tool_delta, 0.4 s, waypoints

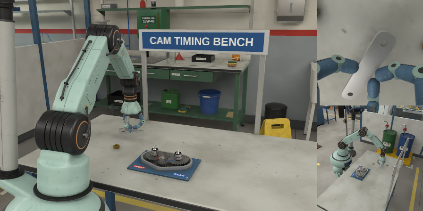R -139 539 1361, -1 100 0, 30 1 95, 21, tips 0 -27 133, 10 11 129, -9 11 129. Base. Camera 581, -1 29 96, 100 2 0

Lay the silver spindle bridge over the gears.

R424434443500500504485t500511494i497493496m502492496
